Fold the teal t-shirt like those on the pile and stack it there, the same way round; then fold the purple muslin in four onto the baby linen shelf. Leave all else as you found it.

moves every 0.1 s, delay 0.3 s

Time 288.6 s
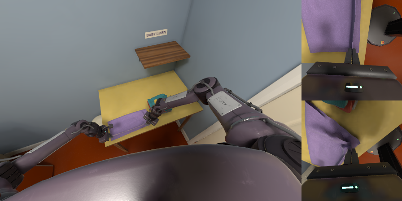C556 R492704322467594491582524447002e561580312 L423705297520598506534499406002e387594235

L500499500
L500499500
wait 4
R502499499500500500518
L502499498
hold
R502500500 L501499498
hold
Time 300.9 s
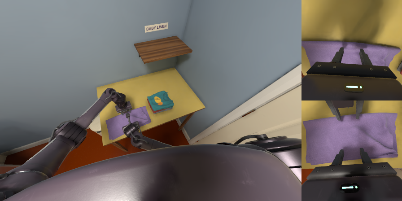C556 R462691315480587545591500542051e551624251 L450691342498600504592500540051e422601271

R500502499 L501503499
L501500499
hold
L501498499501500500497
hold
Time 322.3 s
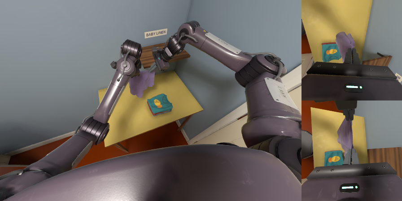C557 R499608375442581513467462587002e588556310 L472608365483593534467462587003e444601276

hold
R497499498 L498500498
L497500498
hold
hold
hold
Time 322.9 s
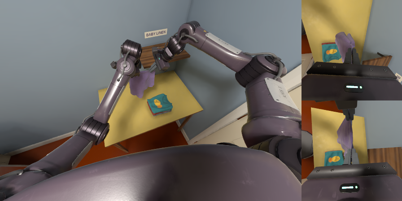C557 R499608375442581513467463587002e588556310 L472608365483593534467462587003e444601276

hold
hold
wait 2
R498503496499502501500 L499500497500502500500
R497507494499504502500 L498502497499503501500
R497509494498504503500 L498503496499503502500
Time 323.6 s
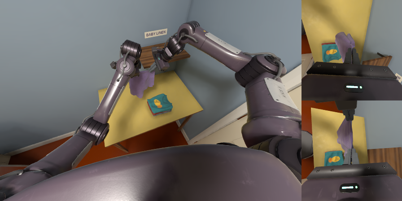C557 R499608375442581513467463587002e588556310 L472608365483593534467462587003e444601276

R496509493497503505500 L498503496499503501500
R495510493497503506500 L498503496499502501500
R495511493497503507500 L497503496500502501500
R495512492496503508500 L497504496500502501500
R495513491496503508500 L497505496500502501500
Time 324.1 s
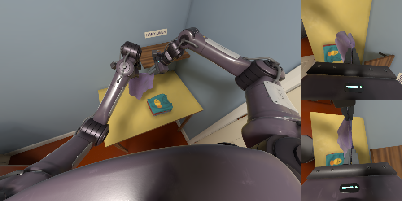C557 R497612373438578513474464590002e591561308 L471610364483593533472463589003e444602275

R495513492496503509500 L497504495499503501500
R496514492496503509500 L497504495499503501500
R495514492496503509500 L498505495500503501500
R495514491496503509500 L498505495500503501500
R494515491496503510500 L497505495499503501500
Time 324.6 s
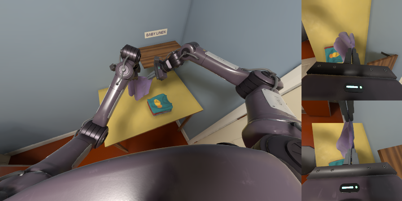C556 R495620369428568511485469594002e595569303 L470613363483593533477464590003e443604273

R493514491497503510500 L496505495499503501500
R493514491497503510500 L497505495499503501500
R493514491497503510500 L497505495500503501500
R492514492497503510500 L497505495500503501500
R491514492497502510500 L497505495499503501500
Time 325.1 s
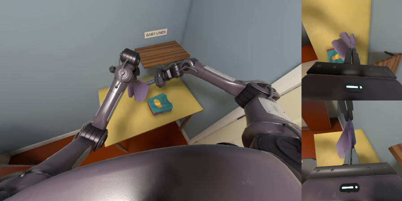C556 R493627366418556511495474596002e597576299 L469616361482593533483464592003e442606271

R492513492497502510500 L497504495499502501500
R492512492497503509500 L497504496500502501500
R492512493498503509500 L497504496500503501500
R492511493498502509500 L497504495500503501500
R492510493498502508500 L498504495500502501500
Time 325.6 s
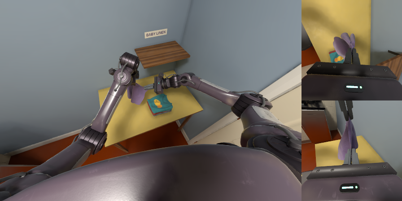C556 R489635362409540512504480598002e597585294 L468619359482593532488465593003e441608269

R492509494498502507500 L498504496500502501500
R492508494499501507500 L497503497500502501500
R493508495499501506500 L497503497499502500500
R494506496499502506500 L498502496499502500500
R495505496499502505500 L499502496
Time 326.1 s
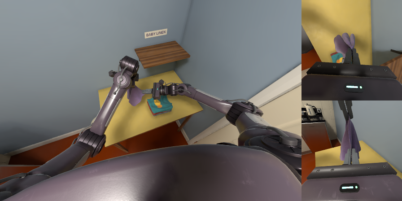C556 R484641359404526514511485598002e594593290 L467622358482593533494465594003e439610266

R497503496 L499500497500501501500
R499501498
R499499499500500500500
hold
hold
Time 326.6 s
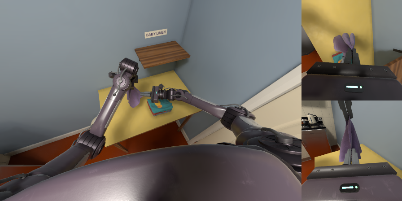C556 R482645357403516516514488598002e590598288 L467623357482593533497466594003e439610265

hold
hold
hold
hold
hold
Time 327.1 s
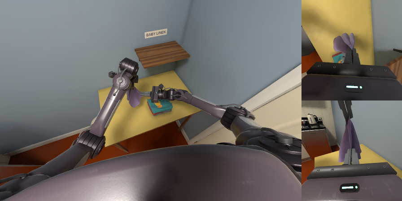C556 R482645357403516516514488598002e590598288 L467623357482593533497466594003e439610265

hold
hold
hold
R498497496499500498500 L496499497500502499500
R495495493497501496500 L493498494500503498500
R494493492497501495500 L491497492500504498500
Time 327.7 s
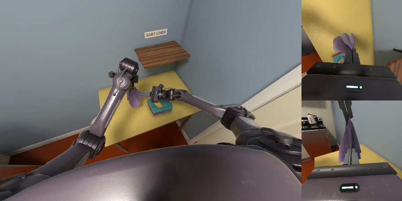C556 R482645357403516516514488598002e590598288 L467623357482593533497466594003e439610265

R493492490497501494500 L489498491499505499500
R493490489496502494500 L487498491499505499500
R492489488496502494500 L486497490499505498500
R491488486495501493500 L485497488499506498500
R490486484495501493500e503491505 L483497487499506498506
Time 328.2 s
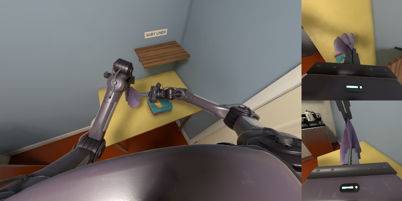C556 R479641353405526517516493599002e594596287 L462622354487594533504467594003e440613261

R489486483495502492500 L481496485499506498500
R487485481495503492500 L479495484499508499540
R487483479497505492500 L476495482497510500540e513505491
R487481479498507492500 L474496481496511500540
R489481480498508493500 L473499483497510501537
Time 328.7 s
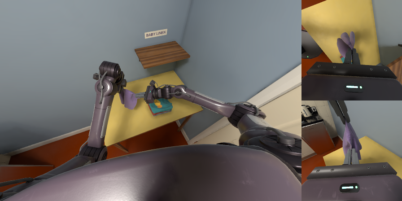C556 R474635345410541517519500598002e596593288 L452621347495594532515469594003e442618253

R492481481498508495500 L472503487498510503500
R494482483498508495500 L472507489498510503500
R495483484498508494500 L472509490497510503500
R495485485498508494500 L473511490497510503500
R496488486498508495500 L473512490498510503500
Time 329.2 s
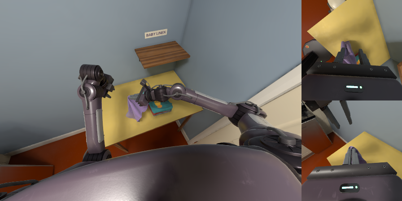C556 R469625335420553528533501594002e596592290 L438622339498596528535474590049e447619249

R498490486498507496500 L473513489498511503500
R498491486498506496500 L474515488498513504500
R498493487498506496500 L475517489498514505500
R498494488498506497500 L475519490498514505500
R499495488498505497500 L475522490498514505500
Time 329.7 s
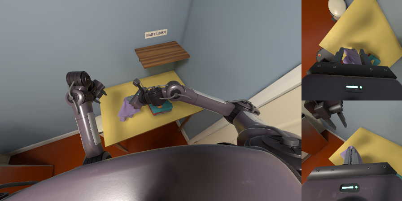C556 R467618328430561537546500589002e591593293 L423629334498597524555481581050e448620246

R499495489498505497500 L477523490498514505500
R499496490498505497500 L478523490499513504500
R500497491499505497500 L479524490499512504500
R500497492499505498500 L481524491499511504500
R500497492498505498500 L483523492499510504500
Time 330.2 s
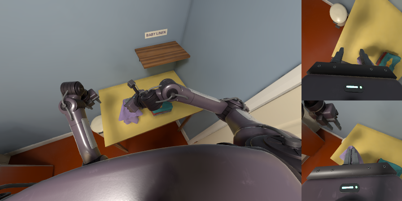C556 R467616322437566541555501583002e584594297 L410642329496598521576490564050e448622242

R501498493498504498500 L484523492498510504500
R502499495499504498500 L484522492498509503500
R502499495499504498500e487495509 L486520493499508503500
R501499495499503498500e488491511 L489517494500507503500
L494510496500505501500
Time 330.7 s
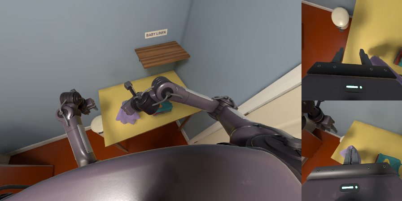C556 R467615319443569544562501579002e577595299 L401654325493598519587497549050e445623238

L499502498
R502499499
hold
hold
R501499498500501500500
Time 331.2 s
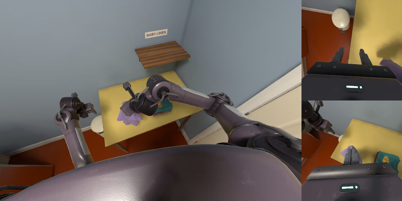C556 R467615318446571545565500576002e573593302 L397660324492598519591499541050e443623236

L501499499
R500499499 L502499499
hold
hold
hold
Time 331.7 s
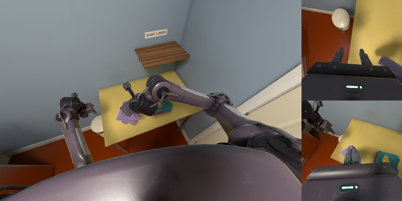C556 R467615318447571546565500576002e572593302 L397660324492598519591499541050e443623236

hold
hold
hold
hold
hold
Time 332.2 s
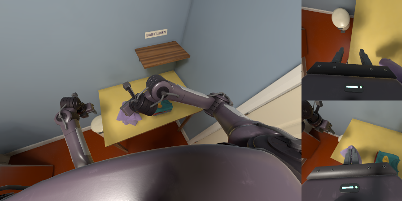C556 R467615318446571546565500576002e572593302 L397660324492598519591499541050e443623236

hold
hold
hold
hold
hold
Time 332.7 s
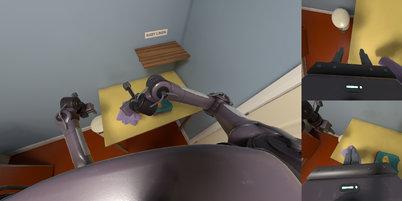C556 R467615318446571546565500576002e572593302 L397660324492598519591499541050e443623236

hold
hold
hold
hold
hold
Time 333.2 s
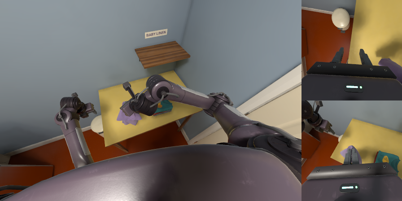C556 R467615318447571546565500576002e572593302 L397660324492598519591499541050e443623236

hold
hold
hold
hold
hold
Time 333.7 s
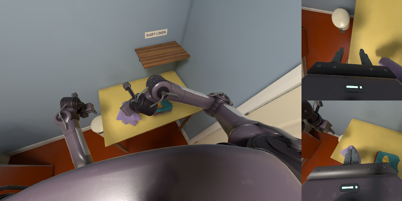C556 R467615318447571546565500576002e572593302 L397660324492598519591499541050e443623236

hold
hold
hold
hold
hold
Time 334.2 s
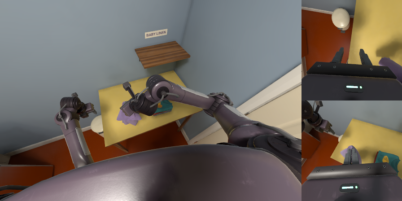C556 R467615318447571546565500576002e572593302 L397660324492598519591499541050e443623236

hold
hold
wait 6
R500502501
R500505503501501500500
R499507504
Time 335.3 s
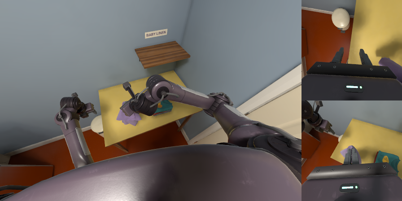C556 R467615318447571546565500576002e572593302 L397660324492598519591499541050e443623236

R499508505500501501500
R498509507500501501500
R498510508500502500500
R497512510
R496515512501502500500
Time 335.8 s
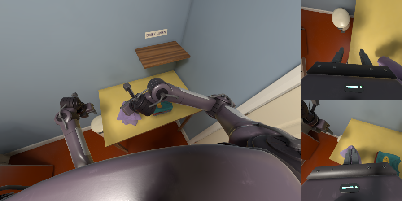C556 R466619321447571547566500575002e574594301 L397660324492598519591499541050e443623236

R495517516
R494519518500502501500
R492520521500502501500
R491522524500502500500e494495506
R491524525500502500500
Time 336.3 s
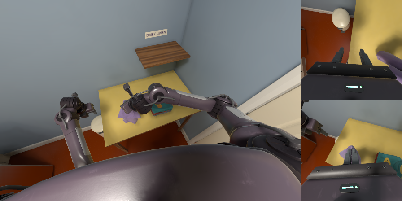C556 R463629330449571549569500572002e577594300 L397660324492598519591499541050e443623236

R490525524500502500500
R490524524501502501500
R491524524501503501500
R492525524500503500500 L501499499
R491524523500502500500e479500504
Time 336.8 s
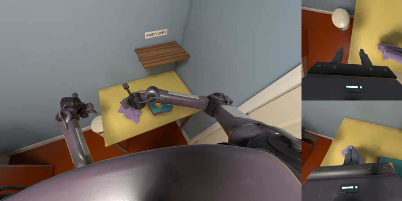C556 R457643344451570551572500569002e571593302 L397660323492598519591499541050e443623235

R490524523500502500500e477500504
R491525522500503500500e476502502
R492525520
R493524518500502501500
R495524514
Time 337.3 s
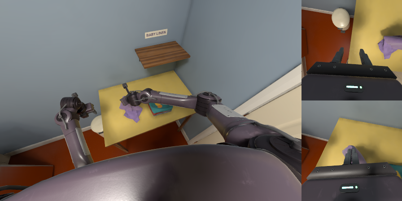C556 R452657358454571554575499566002e560594303 L397660323492598519591499541050e443623235

R496525511500501500500
R497524510
R497524509
R498523507
R498522506
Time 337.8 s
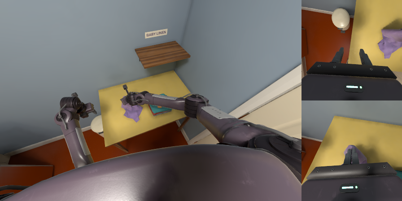C556 R448670366455571555577500564002e551596302 L397660323492598519591499541050e443623235

R499520505
R499518504
R500517503
R500515501
R501508500
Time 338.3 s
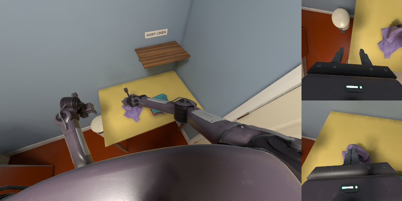C556 R447683370455571555577500564002e539598298 L397660323492598519591499541050e443623235

R502501499
hold
hold
hold
hold
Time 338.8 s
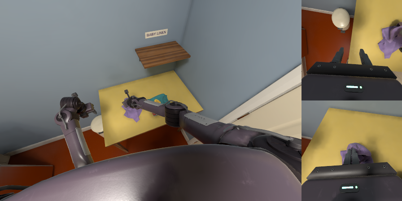C556 R446688372455571555577500564002e529598294 L397660323492598519591499541050e443623235

hold
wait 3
Le496500497
hold
hold
R502498498 Le495500497
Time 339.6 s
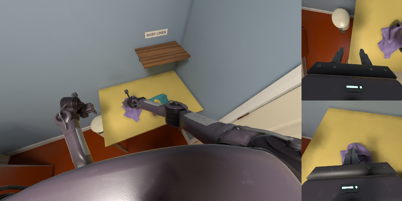C556 R446688372455571555577500564002e529598294 L397660323492598519591499541050e443623235

hold
hold
hold
Le492499502
hold
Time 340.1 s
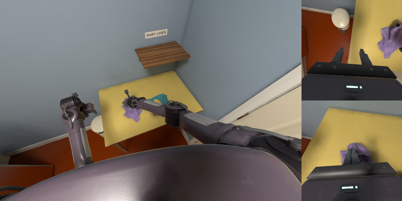C556 R446688372455571555577500564002e528598293 L397660323493598519591499541050e442623233

R502495498 L500499498500500501500
R502486495500499501500 L497498497500503501500
R502477492500498501500e531498515 L494498495500505500500
R503472490501497500500e531495516 L493498494500507500500
R502470488501497500500e526494512 L491498493500508501500
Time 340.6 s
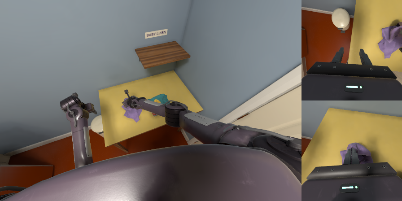C556 R446687371455571555577500564002e533598295 L397660323492598519592499540050e441623233

R500468488500497501500 L490498492500508501500
R498468486500496501500 L489499491500508500500
R497467485501496501500 L488499491500509500500
R497465485501497501500 L487499490500510500500
R497464484501496501500e513491508 L487499489500511500500
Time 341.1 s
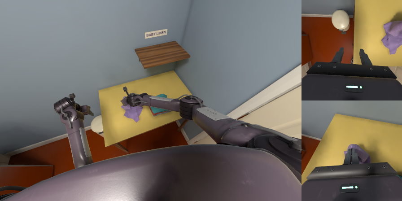C556 R446672366451570552573500568002e549596302 L391660320494598520596500527050e443623234

R496464482501496501500 L486499488500511501500
R494463481501495501500 L485498487500511501500
R492461479501494502500 L484498486500511500500
R490459476501493502500e505491506 L482499485500512500500
R487458473501493502500e500490506 L481499484500513501500
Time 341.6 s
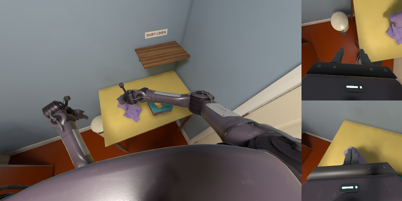C556 R444652357446568550568500573002e557592305 L383660314498598521600500507050e445623237

R485458473501493502500e496492505 L479500481501513500500
R482460471501493502500 L478500478501513500500
R480463471502493502500 L477501477501513500500e489498508
R479468470502492502500 L476501476501514500500
R478475472501492502500 L477500476501514500500
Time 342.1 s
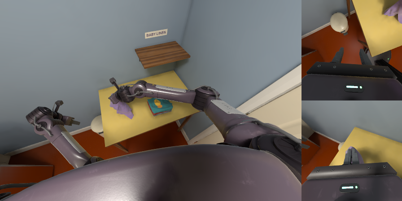C556 R437632345438565544559500581002e559588307 L373660307503598522599500485050e444622242

R476481474501493503500 L480501477501513500500
R473486474501493503500e479495501 L482501479501513500500
R471489473501492502500 L485501481501514500500
R469489474501492502500 L488501484501513500500
R469491475501493502500 L492501487501512500500
